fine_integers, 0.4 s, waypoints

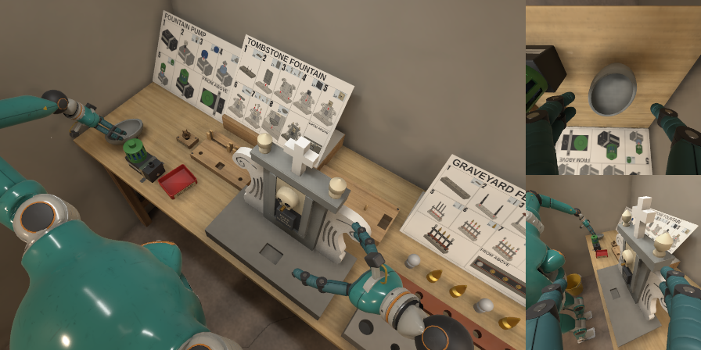R 331 -296 429, 28 84 -47, 95 -32 0, 126, tips 0 -75 145, 12 74 147, -12 74 147. L 407 611 103, 47 -3 -88, 6 100 0, 106, tips 0 62 146, 12 -61 147, -12 -62 147. Base. Camera 61 -337 1063, 44 33 -83, 60 -80 0
33118,-29581,42872,-18451,-13256,-11133,12610,0,-7463,14540,1151,7364,14713,-1152,7379,14679,40731,61112,10307,790,26536,-173,10634,0,6196,14628,1151,-6142,14720,-1151,-6154,14717,0,0,0

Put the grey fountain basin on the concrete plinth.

33103,-29587,42879,-18445,-13255,-11138,12610,0,-7469,14538,1152,7271,14640,-1151,7372,14685,40875,61075,9686,792,26550,-117,10753,0,6090,14547,1152,-6041,14640,-1151,-6052,14637,25,-3,-3
